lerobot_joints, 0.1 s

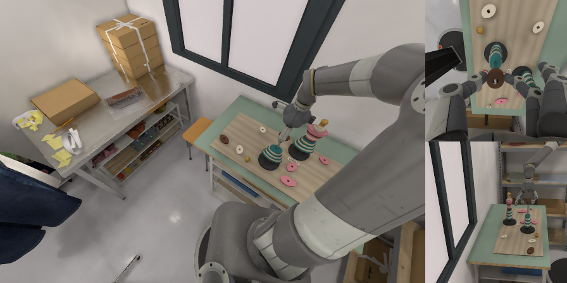R joints 43 17 40 116 -30 60 12, 509 -66 268, 0 0 -100, 91 -42 0, 32, tips 0 -30 176, 30 95 176, 0 26 177, -30 95 176. Torso joints 851. Base. Camera 9 171 868, 55 11 -83, 19 -98 0
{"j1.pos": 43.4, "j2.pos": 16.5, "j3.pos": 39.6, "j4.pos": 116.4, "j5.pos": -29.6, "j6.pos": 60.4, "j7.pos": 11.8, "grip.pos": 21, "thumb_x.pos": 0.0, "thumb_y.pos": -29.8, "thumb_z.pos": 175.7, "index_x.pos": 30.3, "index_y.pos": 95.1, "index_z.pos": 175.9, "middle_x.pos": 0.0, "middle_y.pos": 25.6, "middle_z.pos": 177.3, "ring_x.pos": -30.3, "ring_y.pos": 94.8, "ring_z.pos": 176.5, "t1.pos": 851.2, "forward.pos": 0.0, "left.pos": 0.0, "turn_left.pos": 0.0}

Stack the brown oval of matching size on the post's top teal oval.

{"j1.pos": 38.6, "j2.pos": 18.6, "j3.pos": 37.3, "j4.pos": 116.0, "j5.pos": -35.7, "j6.pos": 61.3, "j7.pos": 18.3, "grip.pos": 11, "thumb_x.pos": 0.0, "thumb_y.pos": -22.1, "thumb_z.pos": 173.4, "index_x.pos": 30.3, "index_y.pos": 94.8, "index_z.pos": 176.0, "middle_x.pos": 0.0, "middle_y.pos": 14.9, "middle_z.pos": 174.4, "ring_x.pos": -30.3, "ring_y.pos": 94.8, "ring_z.pos": 175.7, "t1.pos": 851.1, "forward.pos": 0.0, "left.pos": 0.0, "turn_left.pos": 0.0}
